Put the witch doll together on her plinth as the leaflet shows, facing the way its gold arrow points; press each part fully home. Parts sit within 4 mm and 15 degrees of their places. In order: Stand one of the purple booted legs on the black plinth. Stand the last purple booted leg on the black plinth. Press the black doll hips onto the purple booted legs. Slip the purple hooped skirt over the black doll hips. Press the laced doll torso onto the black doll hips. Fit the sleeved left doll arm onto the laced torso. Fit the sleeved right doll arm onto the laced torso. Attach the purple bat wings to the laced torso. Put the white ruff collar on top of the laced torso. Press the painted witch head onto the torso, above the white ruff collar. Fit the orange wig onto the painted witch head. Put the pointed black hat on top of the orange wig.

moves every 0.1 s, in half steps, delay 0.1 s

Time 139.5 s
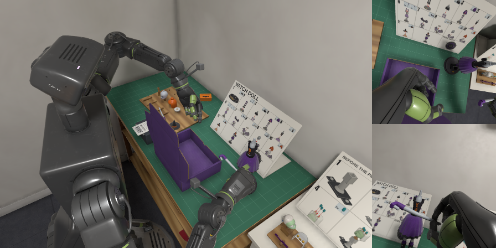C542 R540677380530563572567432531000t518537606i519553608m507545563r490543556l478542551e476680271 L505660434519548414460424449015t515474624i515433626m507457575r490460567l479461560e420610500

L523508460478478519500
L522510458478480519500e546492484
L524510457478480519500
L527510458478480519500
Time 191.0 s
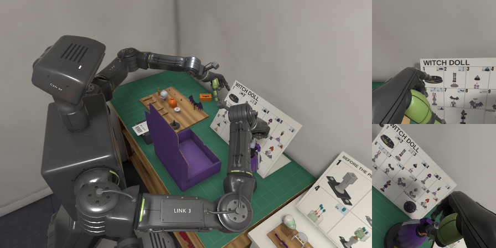C542 R555668412505600499577497563008t515531623i515563624m506543575r490540566l479539560e520642324 L537669491540587470441499419067t515509624i515397625m507456574r490460566l478461559e427629501

R494434490 L461534565502512503500t500490500i500511500
R494444464506504503500t500496500 L459538574503514505500t500489500i500511500
R496468427511508508500e499498429 L457540575504514507500t500488500i500511500
R498488398515510510500 L458542572504512507500t500490500i500511500
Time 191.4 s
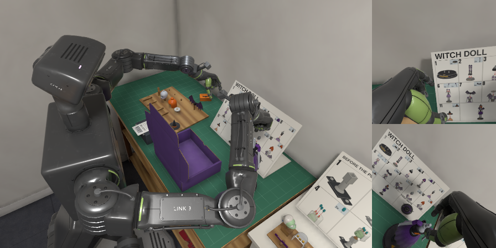C542 R554656409504600501578496562016t515525625i516568626m506543575r490540566l479539560e521637323 L529677505534589468435498424040t515490625i515414626m507456574r490460566l478461559e420631502

R498494391517512509500 L459540571506512506500t500491500i500511500
R497496392515512510500 L458540572506514506500t500491500i500513500
R494496396515510510500 L455542576506514506500t500491500i500512500
R495494397515510510500 L456542577506514506500t500496500i500507500
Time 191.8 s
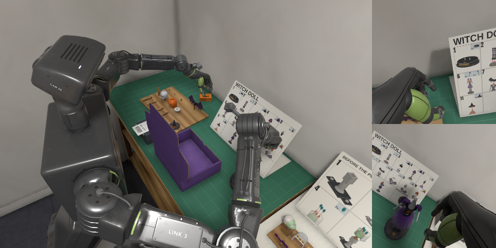C542 R554654387498599512584495555017t515524624i516569626m506543575r490540566l479539560e517641300 L520687521526591468427497431020t515478625i515429626m507456574r490460566l478461559e415634503

R495496397516512512500 L458542576504514507500t500495499i500504499
R496496395516512512500 L463546564503512505500t500496499i501505499e525520495
R497496392515510510500e441494407 L470554549505510504500t500493498i501508498m500500497r500500497l501500498
R495496393517510509500 L482554529504508503500t500499500i500501500m499500500r499500500l501500500
